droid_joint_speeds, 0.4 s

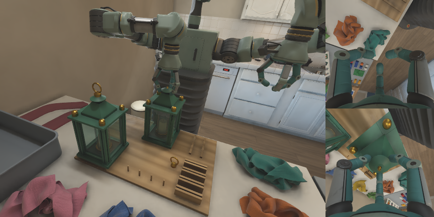R joints 101 15 -85 118 -114 112 132, 365 2 267, 2 1 -100, -44 90 0, 48, tips 0 -31 147, 27 16 146, -29 16 146. L joints 137 68 -112 115 -112 129 -124, 369 371 361, 0 0 -100, -56 -83 0, 29, tips 0 23 133, 19 -11 133, -20 -11 133. Torso joints 391. Base. Camera 963 186 530, -83 -27 -50, -36 93 9

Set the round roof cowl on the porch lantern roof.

[0.00, 0.00, 0.00, 0.00, 0.00, 0.00, 0.00, 0.56, 0.000, -0.035, 0.003, 0.029, 0.018, 0.004, -0.032, 0.018, 0.003, 0.00, 0.00, 0.00, 0.00, 0.00, 0.00, 0.00, 0.80, 0.000, 0.000, 0.000, 0.000, 0.000, 0.000, 0.000, 0.000, 0.000, 0.000, 0.000, 0.000, 0.000]
